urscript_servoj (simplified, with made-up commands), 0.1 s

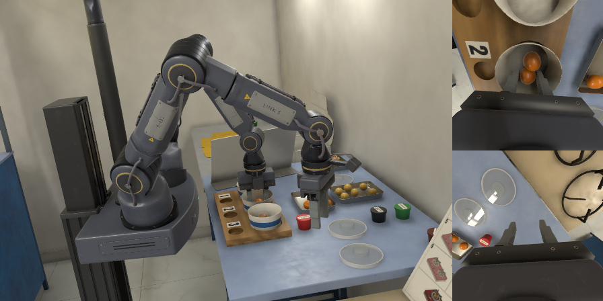R joints 12 32 2 89 -25 57 33, 502 -319 991, 1 1 -100, -50 -86 -1, 49. L joints -55 56 -32 112 21 29 108, 371 12 884, 0 0 -100, 100 8 0, 37. Torso joints 576. Base. Camera 329 -1271 1472, -3 96 -29, 99 0 -11
right: servoj([0.2076, 0.5605, 0.0392, 1.5592, -0.4322, 0.9964, 0.5825])
right: rq_move(141)
left: servoj([-0.9534, 0.9851, -0.5630, 1.9600, 0.3595, 0.5062, 1.8869])
left: rq_move(169)
set_torso([0.576])
set_base([0.000, 0.000, 0.0000])

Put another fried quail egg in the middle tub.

set_base([0.000, 0.000, -0.0002])
